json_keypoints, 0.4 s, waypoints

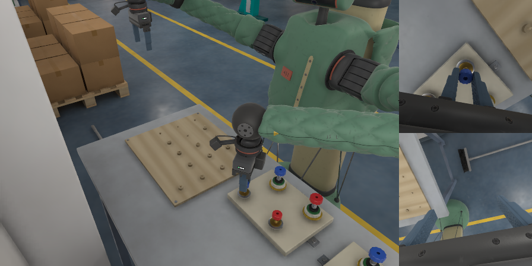R 645 -368 1091, 0 0 -100, 0 -100 0, 110. L 652 316 890, 0 0 -100, -81 -59 0, 23. Camera 1048 765 1497, -40 -70 -59, -86 52 -3
{"right": {"points": [645.0, -367.9, 1210.8, 645.1, -302.7, 1091.0, 645.0, -432.7, 1090.7]}, "left": {"points": [651.4, 315.8, 1010.2, 634.0, 303.0, 890.2, 669.2, 328.5, 890.2]}}

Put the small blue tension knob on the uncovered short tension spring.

{"left": {"points": [651.2, 315.8, 1009.0, 635.5, 320.1, 889.0, 666.9, 311.0, 889.0]}}
